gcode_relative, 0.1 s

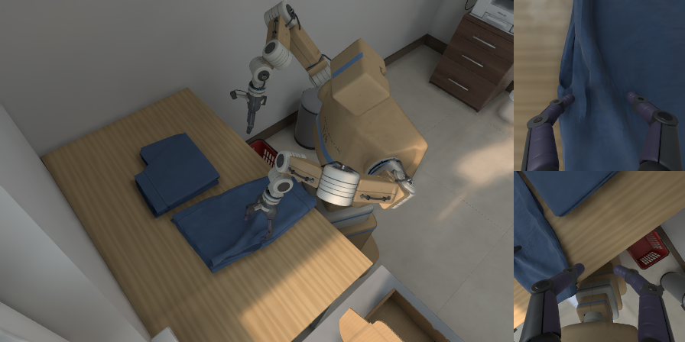R 384 -162 181, 16 6 -99, -30 -95 -11, 44, tips 0 -31 146, 0 30 147. L 457 180 27, 35 14 -93, 38 -93 0, 80, tips 0 50 147, 0 -46 147. Base. Camera 674 733 1157, -21 -56 -80, -95 29 4

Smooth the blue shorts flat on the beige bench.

T1 G91 G1 X0.0 Y0.0 Z0.0 A0.0 B0.0 C0.0 S44.5
T2 G91 G1 X-0.8 Y1.6 Z0.1 A0.0 B0.0 C0.0 S85.3
